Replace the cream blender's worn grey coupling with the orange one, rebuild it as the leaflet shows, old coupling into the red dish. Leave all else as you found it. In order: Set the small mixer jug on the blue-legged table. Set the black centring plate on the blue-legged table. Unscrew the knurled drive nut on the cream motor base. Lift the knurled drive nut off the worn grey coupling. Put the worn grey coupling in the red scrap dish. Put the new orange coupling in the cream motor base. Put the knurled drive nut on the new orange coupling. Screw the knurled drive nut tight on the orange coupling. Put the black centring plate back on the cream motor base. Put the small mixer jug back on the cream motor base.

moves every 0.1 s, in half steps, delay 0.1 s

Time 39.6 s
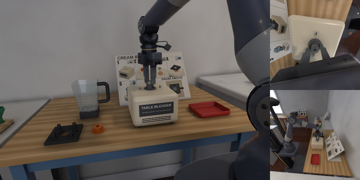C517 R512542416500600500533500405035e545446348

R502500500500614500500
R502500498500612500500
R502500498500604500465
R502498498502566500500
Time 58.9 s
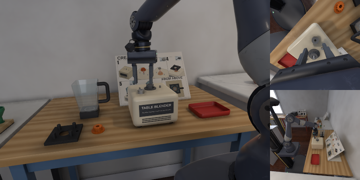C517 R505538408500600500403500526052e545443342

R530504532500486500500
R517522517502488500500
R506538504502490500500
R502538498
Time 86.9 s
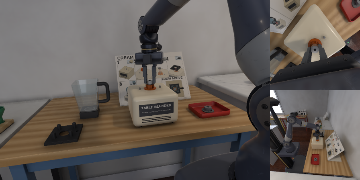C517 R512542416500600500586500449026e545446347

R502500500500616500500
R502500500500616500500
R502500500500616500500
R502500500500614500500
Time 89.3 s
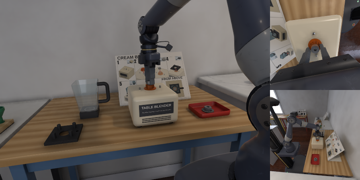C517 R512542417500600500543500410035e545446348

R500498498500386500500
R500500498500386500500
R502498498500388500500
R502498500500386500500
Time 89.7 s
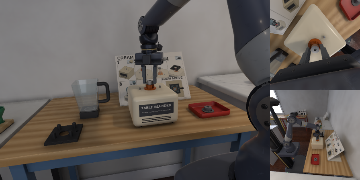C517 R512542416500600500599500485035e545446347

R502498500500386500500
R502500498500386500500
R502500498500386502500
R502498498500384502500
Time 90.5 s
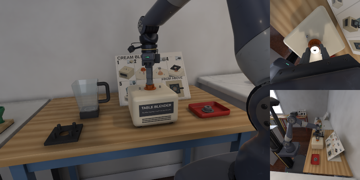C517 R512542417500600500510500599035e545446348

R502498498500384500500
R502498498500388500500
R502498498500388500500
R502500500500386500500
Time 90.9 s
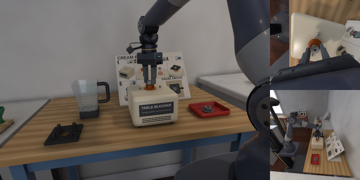C517 R512542416500600500422500563035e545446348

R502500500500386502500
R502498498500394502465
R502498498502434500500
R500498498502478500500
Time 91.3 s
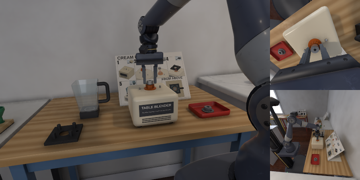C517 R512542417500600500400500497027e545446347

R500498498500496500500
R500498498500508500500
R500498498500548500500
R500500498500592500500
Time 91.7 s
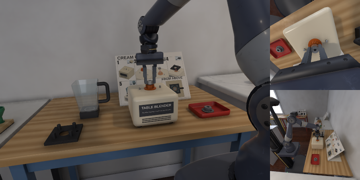C517 R512542417500600500401500511026e545446347

R500500498500610500500
R500500498500616500500
R500500498500616500500
R500500498500618500500
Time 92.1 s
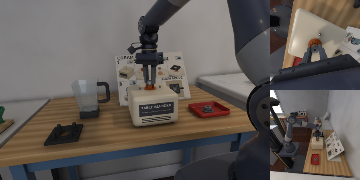C517 R512542416500600500442500582026e545446347

R500500498500616500500
R500500500500614500500
R500500500500616500500
R500500500500616500500
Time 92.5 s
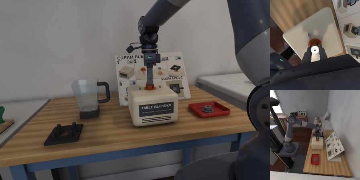C517 R512542416500600500526500597026e545446348

R500500500500614500500
R500500500500616500500
R500500500500616500500
R500500500500616500500
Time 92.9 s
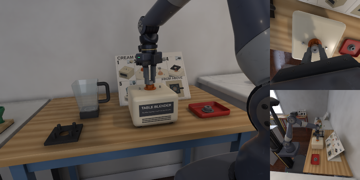C517 R512542416500600500590500543026e545446347

R500500500500616500500
R500500500500618500500
R500500500500618500500
R500500500500614500500
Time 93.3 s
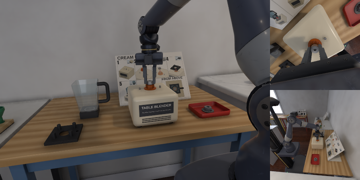C517 R512542416500600500595500468026e545446347

R500500500500612500500
R502500500500616500500
R502500500500614500500
R502500500500616500500
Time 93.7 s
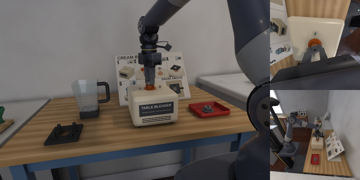C517 R512542416500600500537500407026e545446347

R502500500500614500500
R502500500500612500500
R502500498500614500500
R502500498500606500500
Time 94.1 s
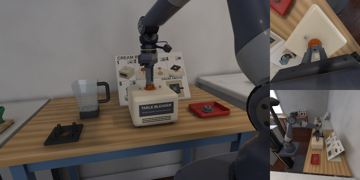C517 R512542416500600500444500417026e545446347

R502500498500568500500
hold
hold
hold
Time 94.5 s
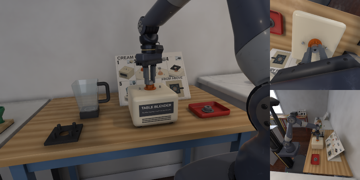C517 R512542417500600500422500437026e545446347

R502500498500500500510
R502500498500500500509
hold
R500498500
R500498500500474500500
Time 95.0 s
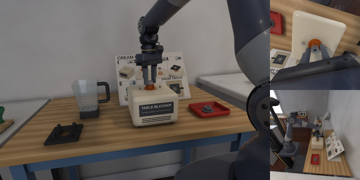C517 R512542416500600500422500437035e545446348

R502498498500428500500
R502498498500398502500
R502498500500388502500
R502498500500384500500
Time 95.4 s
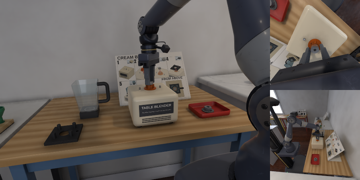C517 R512542416500600500458500409035e545446348

R502500498500386500500
R500500498500386500500
R500498498500386500500
R502498498500386500500
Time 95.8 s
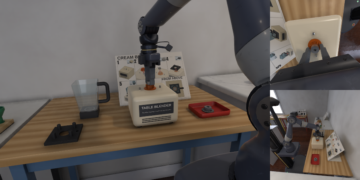C517 R512542416500600500552500414035e545446348

R502498500500384502500
R502498500500384502500
R502500498500388500500
R502500498500386500500
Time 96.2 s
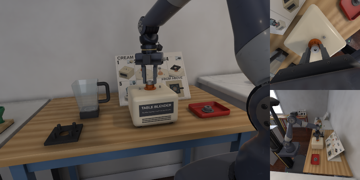C517 R512542417500600500597500474035e545446348

R502498498500388500500
R502498500500388500500
R500498498500384500500
R500500498500386502500
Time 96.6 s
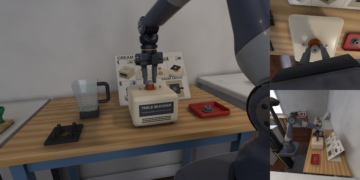C517 R512542417500600500582500557035e545446348

R502500498500386502500
R502498500502386500500
R502498500502388500500
R502498498500386500500
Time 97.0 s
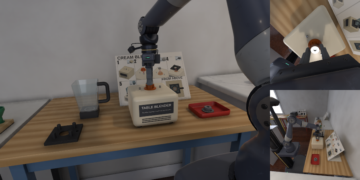C517 R512542417500600500498500600035e545446348

R502500498500386500500
R502498498500386500500
R502498498500386500500
R500498500500388500500
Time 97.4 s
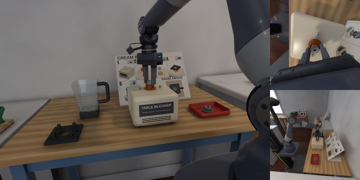C517 R512542416500600500422500563035e545446348

R500500500500386502500
R502500498500412502465
R504498498502460500500
R502498498
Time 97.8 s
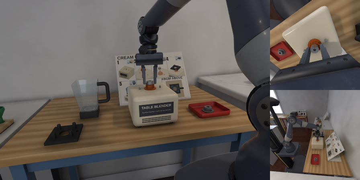C517 R512542417500600500400500497030e545446348

R500498498500498500500
hold
hold
R500498498500528500500
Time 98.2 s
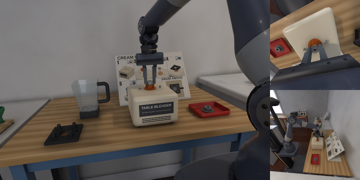C517 R512542417500600500400500495026e545446348

R500498498500574500500
R500498498500602500500
R500498498500614500500
R500498498500614500500
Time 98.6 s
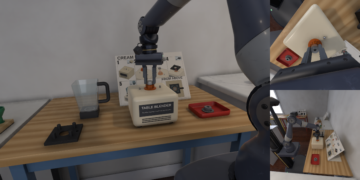C517 R512542417500600500413500550026e545446348

R500498498500616500500
R500498498500616500500
R500498498500616500500
R500498500500612500500
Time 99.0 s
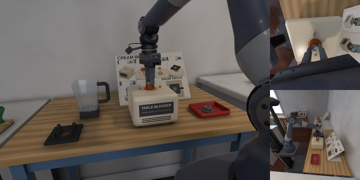C517 R512542416500600500482500598026e545446348

R500498500500616500500
R500498500500614500500
R500498500500616500500
R500498500500616500500
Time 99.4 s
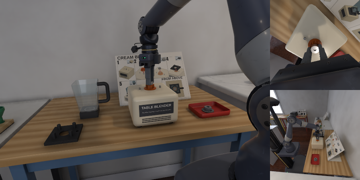C517 R512542416500600500555500584026e545446348

R500498500500616500500
R500498500500616500500
R500498500500616500500
R500498500500614500500
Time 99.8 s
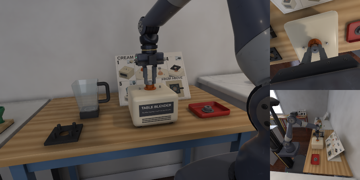C517 R512542416500600500600500501026e545446348

R500498500500614500500
R500498500500616500500
R502498500500618500500
R502498500498618500500
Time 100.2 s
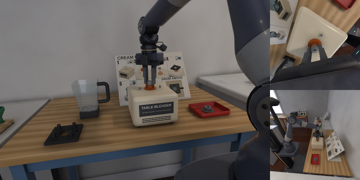C517 R512542416500600500565500424026e545446347

R502498500498614500500
R502498500500614500500
R502498500500612500500
R502498500500614500500
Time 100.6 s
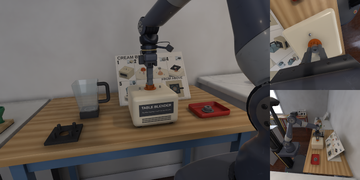C517 R512542416500600500484500401026e545446348

R502498498500616500500
R502498498500588500500
R502498498500542500500
hold
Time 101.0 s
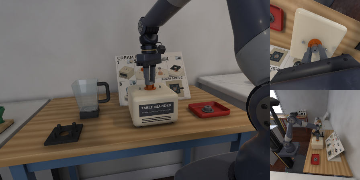C517 R512543417500600500423500436026e545446348

hold
hold
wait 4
R502498498500500500510
R502498498500500500509
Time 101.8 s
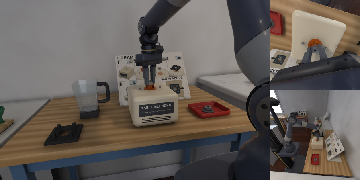C517 R512543417500600500422500438026e545446348

hold
hold
R502498498500474500500
R502498498500430500500
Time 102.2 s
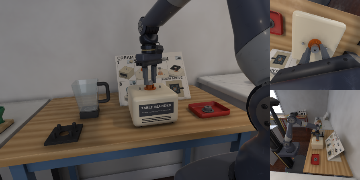C517 R512542416500600500423500436035e545446348

R502500498500400500500
R502500498500390500500
R502498500500390502500
R500498500500390502500
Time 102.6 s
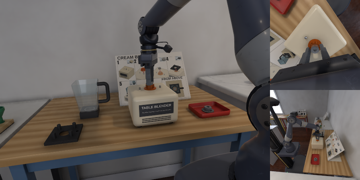C517 R512542416500600500487500401035e545446348

R502500498500390500500
R502500498500390500500
R502498498500390500500
R500498498500390500500
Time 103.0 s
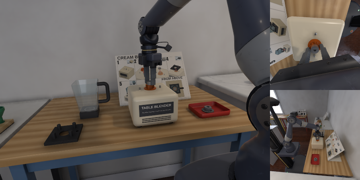C517 R512543416500600500565500424035e545446348

R500498498500390500500
R502498500500390500500
R502498500500392500500
R502500498500390502500
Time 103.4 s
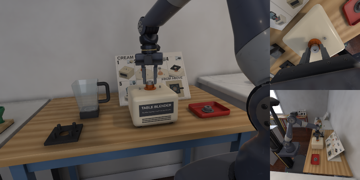C517 R512542416500600500599500487035e545446348

R502500498500390502500
R502498500500390500500
R502498500500390500500
R502500498500390500500
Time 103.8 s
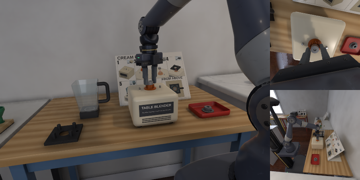C517 R512542416500600500569500572035e545446348

R502498498502390500500
R500498498502390500500
R500498498500390500500
R502500498500392500500
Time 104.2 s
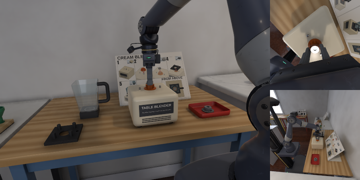C517 R512542416500600500502500600035e545446347

R502500500500390500500
R502498500500392500500
R502498498500416500465
R502498498500458502500
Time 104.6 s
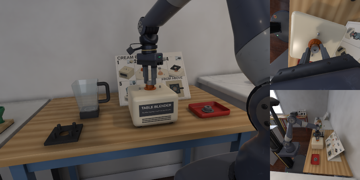C517 R512542416500600500423500563033e545446348

hold
R502498498500500500500
R502498498500524500500
R502498498500564500500
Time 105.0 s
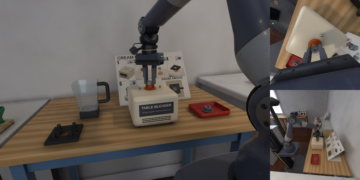C517 R512542416500600500417500556026e545446348

R502498498500590500500
R502498498500598500500
R502498498500598500500
R502498498500600500500
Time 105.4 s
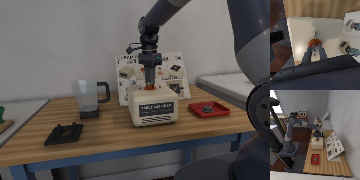C517 R512542416500600500471500596026e545446348

R502500498500600500500
R502500498498600500500
R502500498498600500500
R502500498498600500500
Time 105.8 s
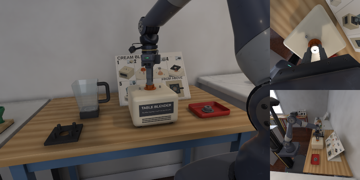C517 R512543416500600500545500589026e545446348

R502500498498598500500
R502500498498600500500
R502500498498592500500
R502500498498584500500
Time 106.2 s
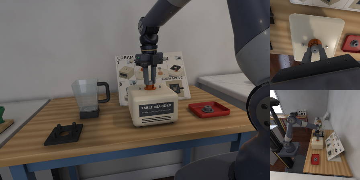C517 R512543416500600500594500535026e545446348

R502498498500570500500
R502498498500556500500
R502498498500540500500
hold
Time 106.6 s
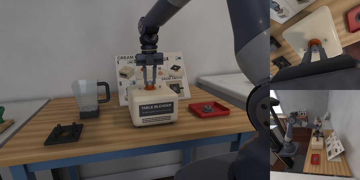C517 R512543416500600500599500488026e545446348

hold
hold
R502498498500518500500
R502498498500532500500
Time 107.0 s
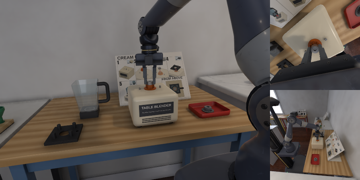C517 R512543416500600500599500484026e545446348

R502498498500524500500
hold
hold
R502498500500504500514
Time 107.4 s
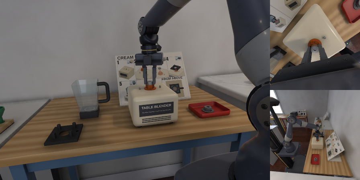C517 R512543416500600500596500471026e545446348

hold
R502500498
hold
R502496498
